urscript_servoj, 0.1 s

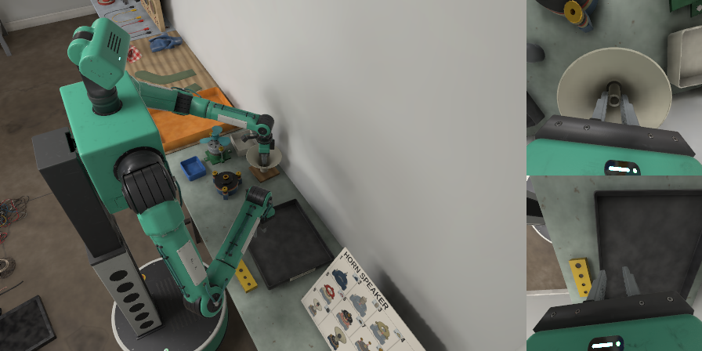R joints 3 26 -27 118 26 -107 119, 409 -214 932, 0 0 -100, 99 11 0, 31. L joints 46 23 -64 72 50 -82 12, 630 157 885, 0 0 -100, 50 87 0, 23. Torso joints 853. Base. Camera 32 -954 2183, 31 59 -75, 88 -47 0
servoj([0.0593, 0.4543, -0.4640, 2.0554, 0.4546, -1.8633, 2.0845]) # right
rq_move(184) # right
servoj([0.8023, 0.4004, -1.1185, 1.2501, 0.8807, -1.4371, 0.2156]) # left
rq_move(201) # left
set_torso([0.853])
set_base([0.000, 0.000, 0.0000])

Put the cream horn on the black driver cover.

servoj([0.0588, 0.4543, -0.4644, 2.0553, 0.4540, -1.8624, 2.0846]) # right
servoj([0.8157, 0.4151, -1.1249, 1.2807, 0.8968, -1.4552, 0.2307]) # left
rq_move(254) # left
